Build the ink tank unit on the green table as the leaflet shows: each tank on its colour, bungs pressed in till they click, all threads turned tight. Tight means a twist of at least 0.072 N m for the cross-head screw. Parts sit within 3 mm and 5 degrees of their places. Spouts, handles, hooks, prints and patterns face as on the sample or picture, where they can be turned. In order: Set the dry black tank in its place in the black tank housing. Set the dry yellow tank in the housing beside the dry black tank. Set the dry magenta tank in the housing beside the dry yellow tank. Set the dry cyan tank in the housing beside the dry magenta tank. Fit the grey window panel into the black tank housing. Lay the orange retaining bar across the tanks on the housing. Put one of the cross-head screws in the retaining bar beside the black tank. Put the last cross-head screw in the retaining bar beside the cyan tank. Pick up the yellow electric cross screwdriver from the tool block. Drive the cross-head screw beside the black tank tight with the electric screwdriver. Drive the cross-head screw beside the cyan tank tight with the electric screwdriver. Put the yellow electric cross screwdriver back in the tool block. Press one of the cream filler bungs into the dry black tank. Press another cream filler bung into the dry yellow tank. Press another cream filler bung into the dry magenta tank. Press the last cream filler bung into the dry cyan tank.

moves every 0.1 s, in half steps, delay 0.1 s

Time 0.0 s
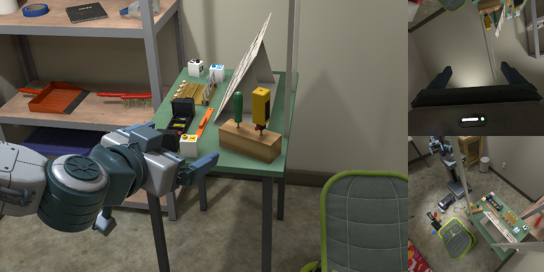C533 R488600403548529583417484554110e379550341

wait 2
R504504502496498498500
R508510503490496495500
R513516506483492490500
R517522508477488485500
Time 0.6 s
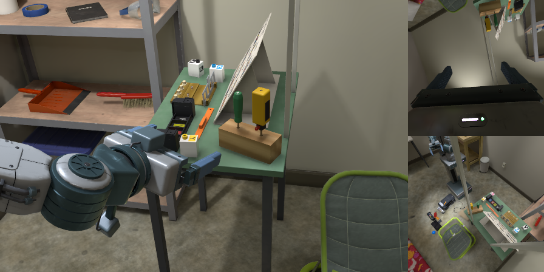C533 R489602403547533582415490552110e381549342

R523530511472484483500e542486517
R527538511466480478500e552484520
R533544512462474476500e560482521
R535550512459470471500e570482518
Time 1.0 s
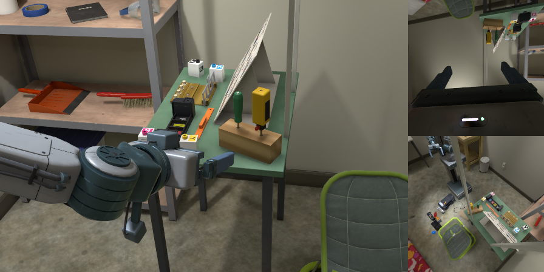C533 R495610406540546579408517536110e392546345

R539556510455464469500e579486517
R541560511453458467500e587488516
R546566507454452465500e597492515
R547570507456446463500e603496511
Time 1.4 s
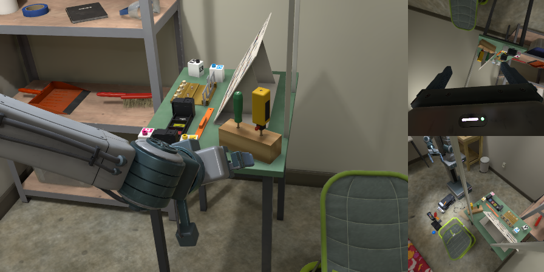C533 R504623408529563572411546496110e409543349

R549574507458440461500
R552576506460434461500
R552576504462428460500
R554576504468426458500e616524493
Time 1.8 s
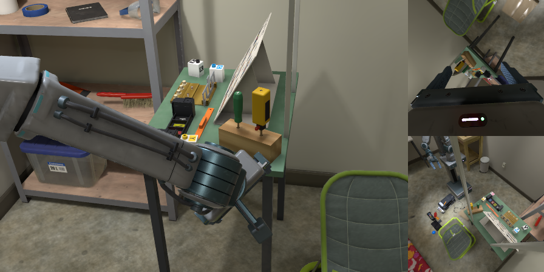C533 R513637409517574565435558451110e432545350

R554578504473424457500e617532483
R558576502479424457500e615540476
R558576504483422456500e611546478
R558574504487422456500e605554475
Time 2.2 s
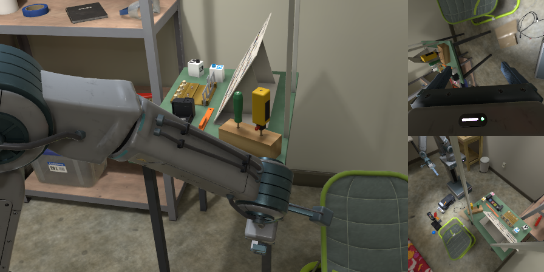C533 R526654410506581558499559419110e456553347

R558570502491424455500e600558471
R560566501495428455500e592564468
R560564503497432455500e584566465
R558562502499436456500e576570464
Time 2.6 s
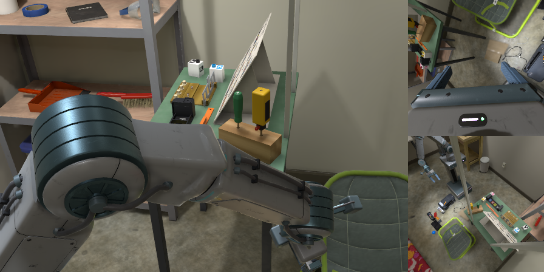C533 R537667411502582557549549428110e475566341

R556556500503442456500e568570463
R555552498503446458500e558570462
R553546498502452460500
R549542497504458462500
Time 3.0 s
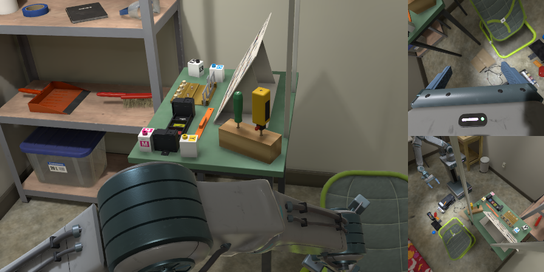C533 R550679411503580560587527459110e488580334

R545538497504464466500
R539534494503468470500
R535528494503474472500e525548473
R529524493503480476500e519542474
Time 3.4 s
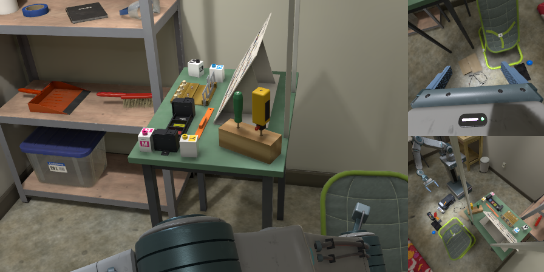C533 R557685410506578563598508480110e495591328

R525518495502484482500e514534481
R516514498499488488500e509524489
R510508499499494492500e505514492
R504504498500498496500e500504496
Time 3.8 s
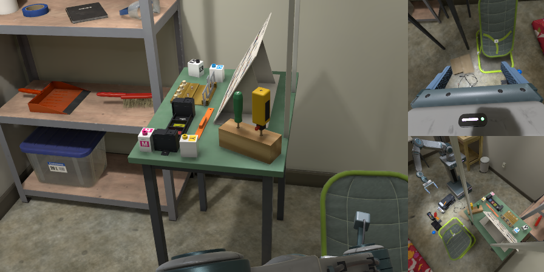C533 R561688409508577563599500487110e497597325

hold
hold
hold
R498492500e500492500
R500478500e500478500
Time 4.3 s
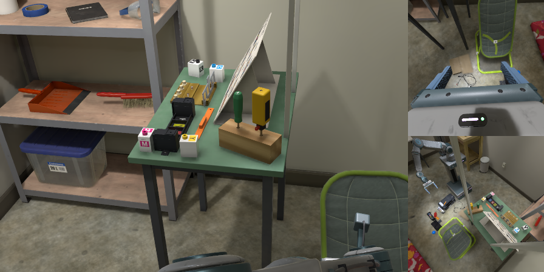C533 R561688409508577564599500488110e497596325

R500460500e500462500
R500454500e500454500
R500456500e500456500
R500468500e500468500
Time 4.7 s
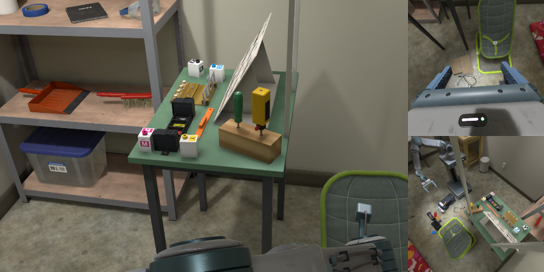C533 R561679409508577564599500487110e497588325

hold
hold
hold
hold
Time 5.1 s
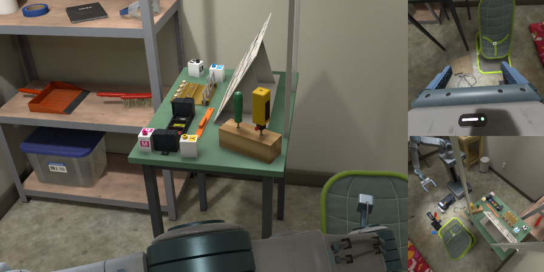C533 R561677409508577564599500488110e497586325

hold
B500500505
B500500518
R498500502 B500500537
R498500504 B500500555
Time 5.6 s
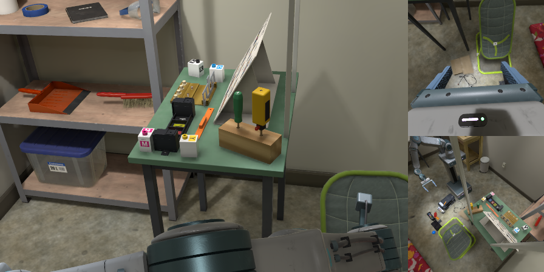C533 R557677415505577564600500492110e497586329

R497500506 B500500566
B500500571
B500500571
R500500500500498500500 B500500566
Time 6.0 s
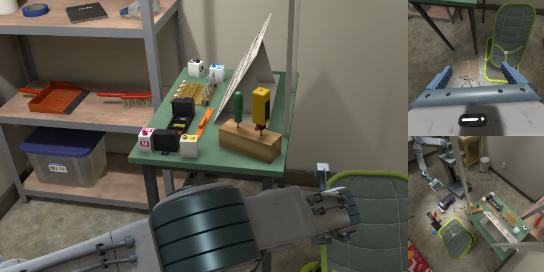C533 R538677442493577564599500511110e496586346

B500500555
R500500498 B500500539
B500500521
R502498496 B502500506
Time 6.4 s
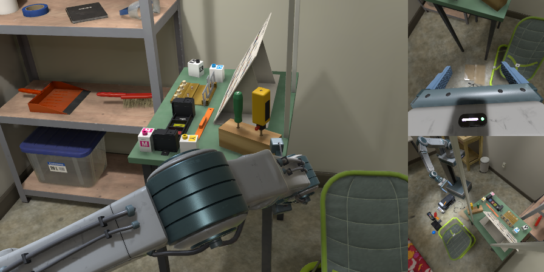C533 R524677456485577562597500524110e494586356

R502498496500502500500 B508500501
B516500502
B525500506
B533500510
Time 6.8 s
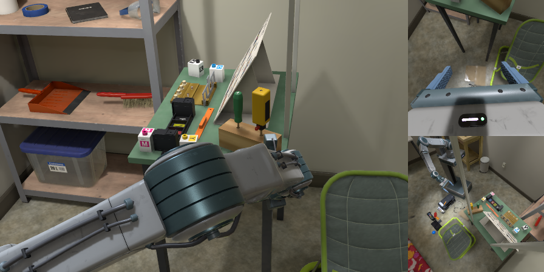C533 R523677460485577562597500523110e493586362

B541501513
B548501514
B555501515
B560501515
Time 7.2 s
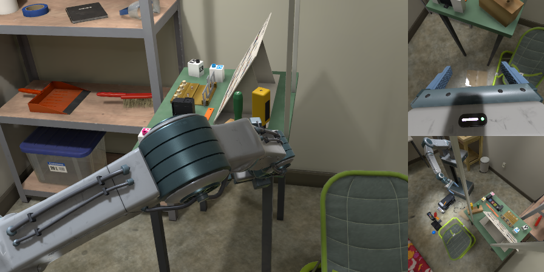C533 R514677485482577562596500527110e488586383

B565501517
R500500502 B569501518
B572501519
B574501521
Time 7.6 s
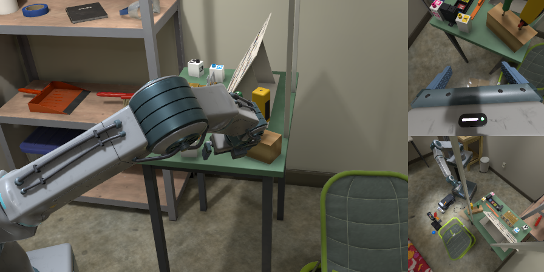C533 R500677517479577561595500532110e479586414

R498500500 B576502521
R498500500 B577502520
B576502520
B574501519
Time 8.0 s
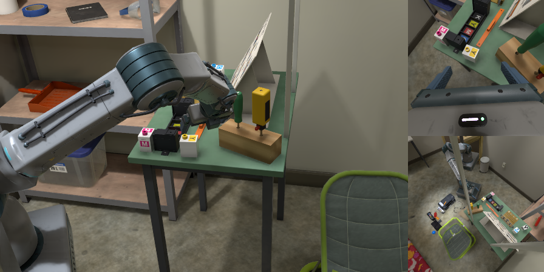C533 R484677548476577559593500537110e468586449

B571501518
B568501518
B564501518
B558501515
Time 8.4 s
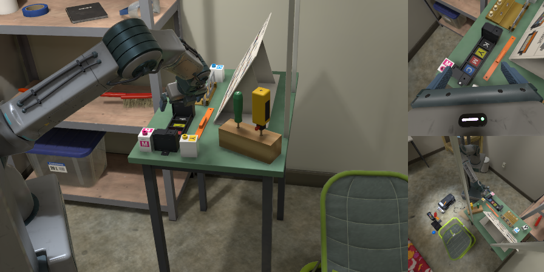C533 R465677584472577558590500543110e456586479

B552501514
B546501512
B539501510
B531500507
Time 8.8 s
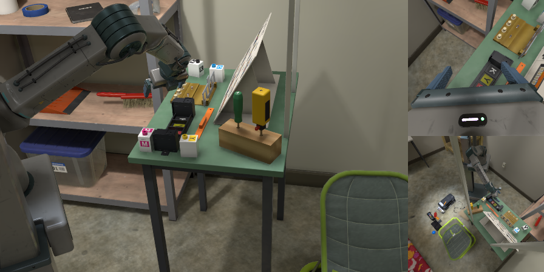C533 R453677603470577557589500546110e447586499

B522500505
B514500503
B507500502
B505500500
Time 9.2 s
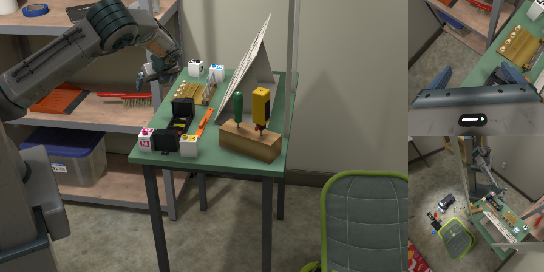C533 R447677611470577556588500547110e443586506

B510500496
R500500500 B518500492
B527500486
B535500482
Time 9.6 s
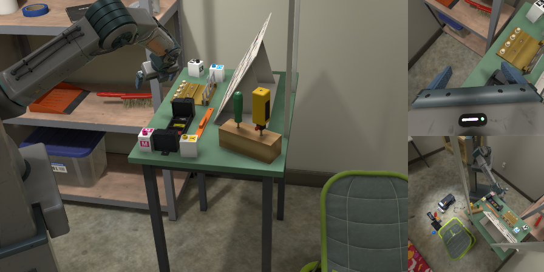C533 R447677616471577557589500545110e441586511

B542499478
B549499475
R502500500 B555499473
B560499473
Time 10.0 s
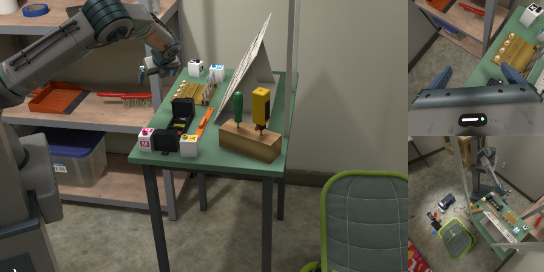C533 R449677625474577559592500540110e437586523

B564498469
B568498467
B572498465
B575498466
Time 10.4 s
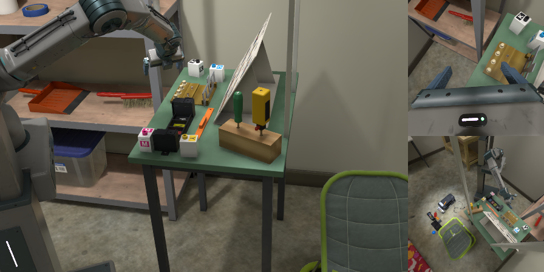C533 R453677642479577561595500532110e431586542

B576497463
B577497463
B576497464
B576497466
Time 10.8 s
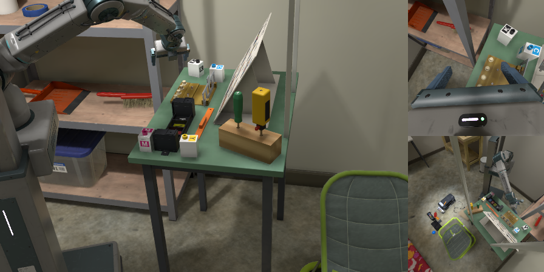C533 R459677662485577562597500522110e427586564

B574497466
B571497468
B567498471
B563498473
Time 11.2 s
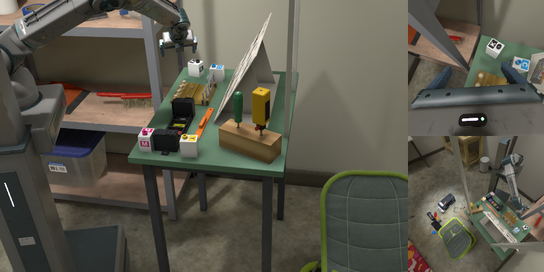C533 R467677682492577564599500512110e425586585

B558498474
B552498475
B545499479
B539499484
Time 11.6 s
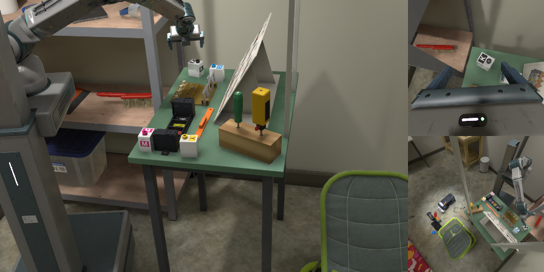C533 R473677693496577564600500505110e425586601

R498500502 B532499487
B524499489
B516499493
hold
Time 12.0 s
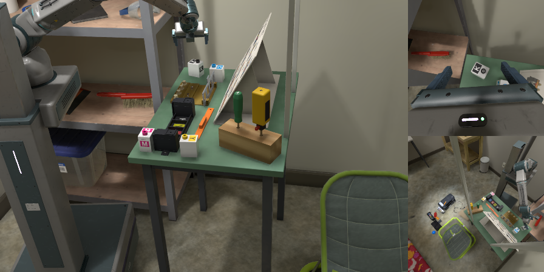C533 R477677700499577564600500501110e426586609

hold
hold
hold
hold
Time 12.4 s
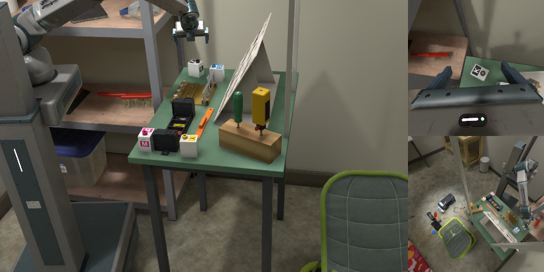C533 R477677701499577564600500501110e426586609

R502506502498496500500 B500500500
R506512503496490498492
R508522505492484497500
R510526505488478497462
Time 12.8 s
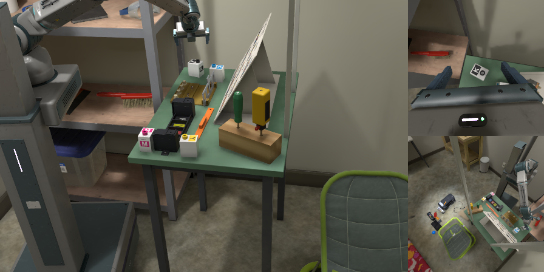C533 R478680701496578562600499508102e427588612

R510528503488472497500
R508528503489468495468
R508530503488468497500
R506530503488468497492
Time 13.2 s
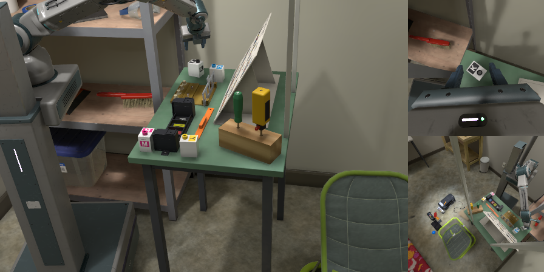C533 R480685702487583554597498526040e430595619

R506530503490470499500
R504528502492472499500
R502524500494478499500
R500518500496486500500
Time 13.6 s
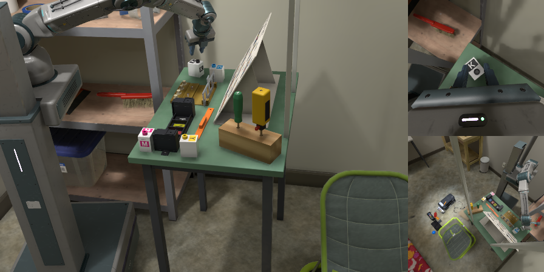C533 R481691703476586544588500547034e433603626

R500510500
R500504500500498500500
hold
hold
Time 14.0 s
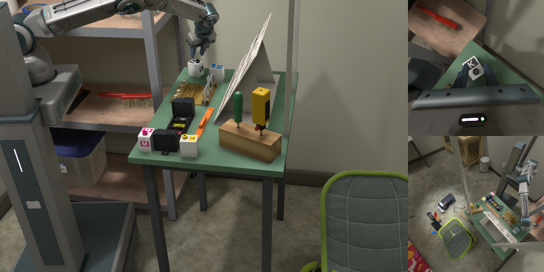C533 R481693703475587543587500550034e433605627

R500510500
R498520498
R498526498
R500522500
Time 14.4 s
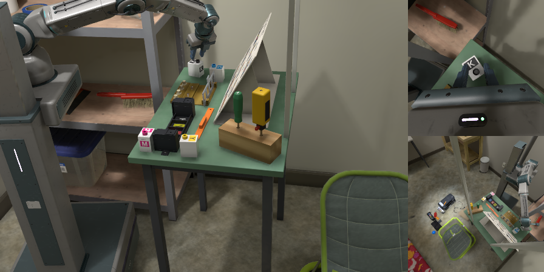C533 R480696702475587543587500550034e433606627

R500514500
hold
R500500500
R498500500500500500476
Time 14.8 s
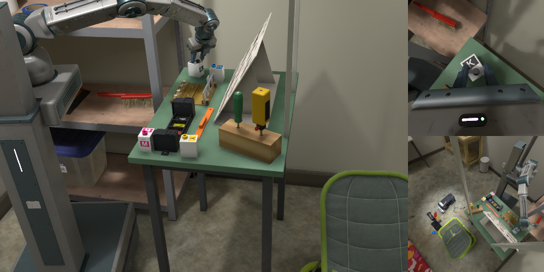C533 R480698702475587543587500550034e434608627

hold
hold
hold
hold
hold
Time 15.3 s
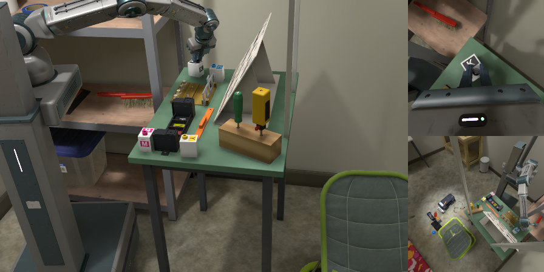C533 R480698702475587543587500550016e434608627

R500484500
R500468498498504500500
R497456488494512501500
R495456473487522505500
R494460461483530506500
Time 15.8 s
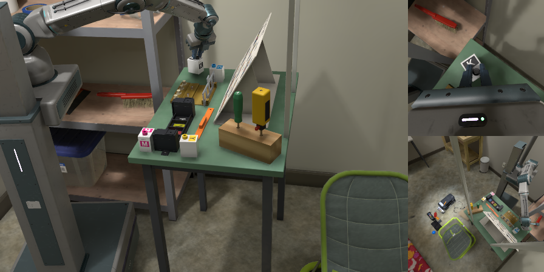C533 R480692701477588542589502545016e432600626

R493468453481534508500
R491474453481534506500
R491478453481534506500
R491480453483536504500
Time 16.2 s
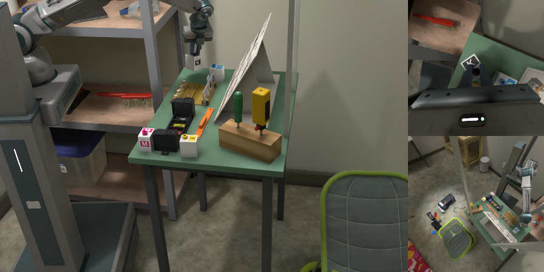C533 R479685692483592535597510521016e427587624

R493484453483536504500
R493486455483536504500
R493486457483536504500
R492486459484536502500
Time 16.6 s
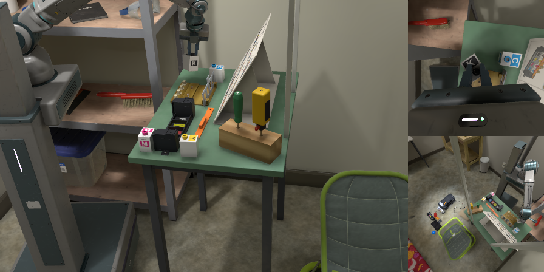C533 R477682681489596527599514491016e422578624

R493488457486536500500
R494490459486536500500
R495490457486538500500
R494490459486538500500
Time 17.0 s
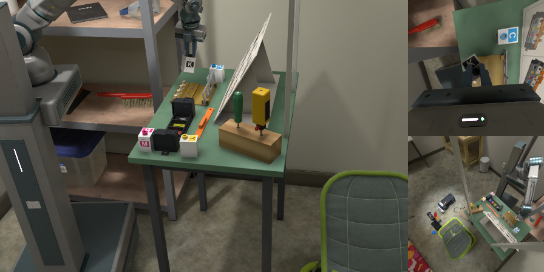C533 R476679672495598520593512464016e417571626

R492490459488538499500
R492492459488536497500
R492492461488536497500
R494492461488538497500
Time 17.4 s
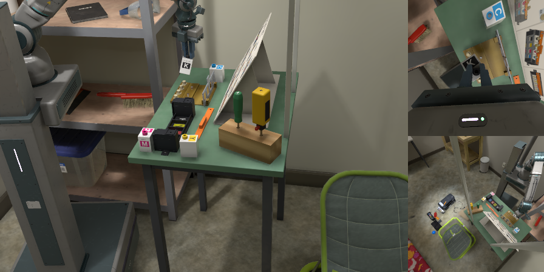C533 R475678664501599512580507441016e411565628

R494492461490538497500
R494494459490538495500
R494492459491538493500
R494492461491538493500e477480512
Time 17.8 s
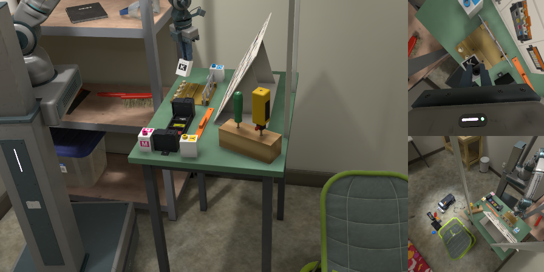C533 R474676657506600506564501423016e406560631

R492494461491538493500
R494494459493538491500
R494494459493538491500
R492494459493538491500
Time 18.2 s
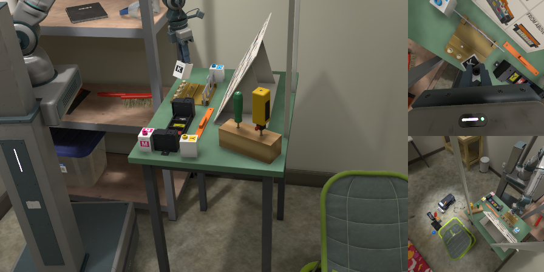C533 R473675649512599498541493409016e402557634

R492494459493538489500
R494494459495538489500
R495494457495538487500
R493496457495538487500
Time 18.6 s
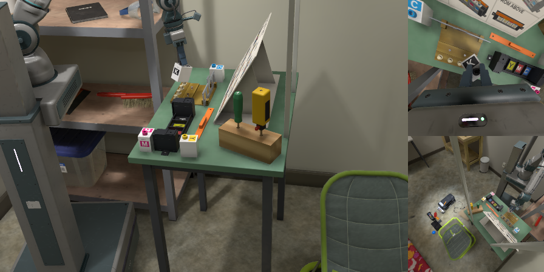C533 R471673639519598489510487401016e398554638

R493496457495536487500
R493496457498536486500
R493496453498536484500
R491498453498536484500
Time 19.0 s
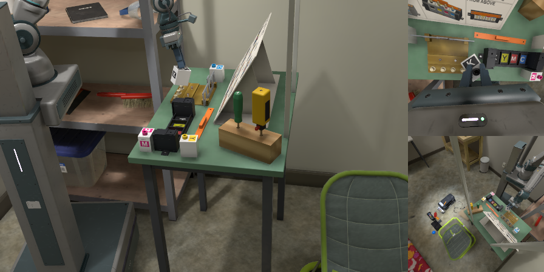C533 R470673631524596482487485402016e395553642

R491498453498536484500
R491500451500536484500
R492500449500536484500
R492504447500536482500
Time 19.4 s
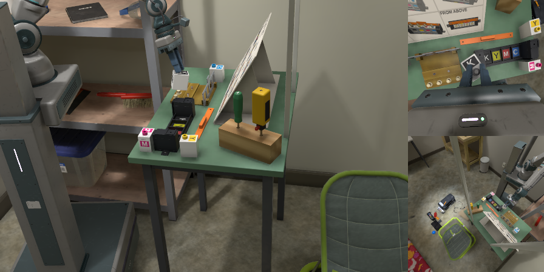C533 R469672621529592475461488409016e393553647

R492506447500534480500
R490514447500532482500
R491518451502530482500
R494522465502522486500
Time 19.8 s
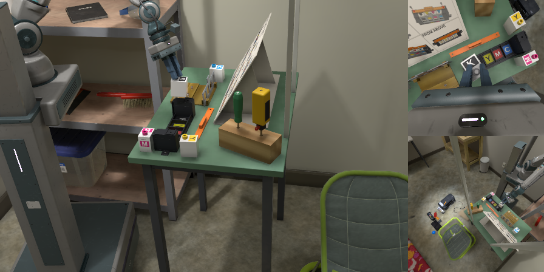C533 R467674610534588468439495421016e394556651

R496522481501514490500
R499514492500508496500
hold
hold
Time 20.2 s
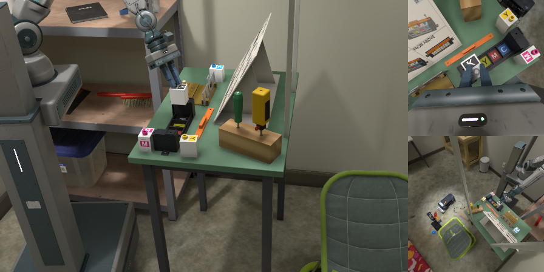C533 R466678607536586465431500427016e396558653

hold
R500510498
R500524496500498500500
R500542496
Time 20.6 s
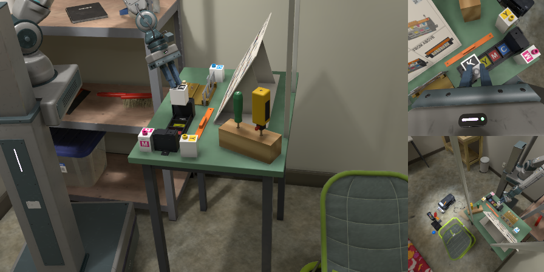C533 R466680606537586466432500427016e398559653

R500554498
R500554502
R500546502
R500534502
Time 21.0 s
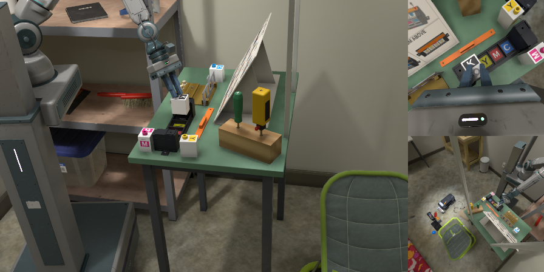C533 R466689606537586466432500427016e404566655

R500526500
R502520500
R500518500
R500512502
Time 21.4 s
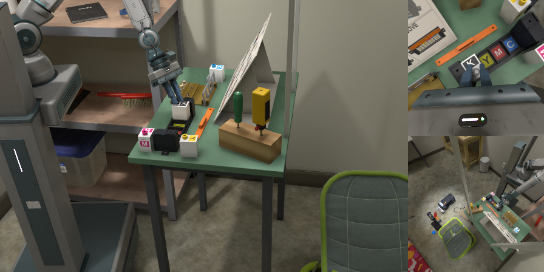C533 R467695606537586466432500427016e407570655

hold
hold
hold
R500500500500500500510
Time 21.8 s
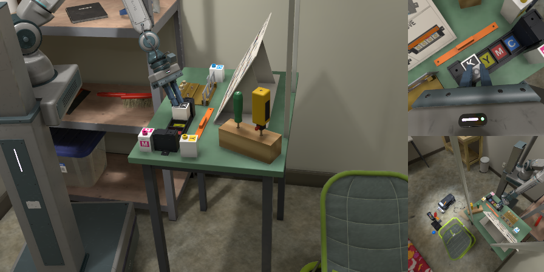C533 R467696606537586466432500427016e407570655

R500500500500500500507
hold
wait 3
R500484500
R500468496
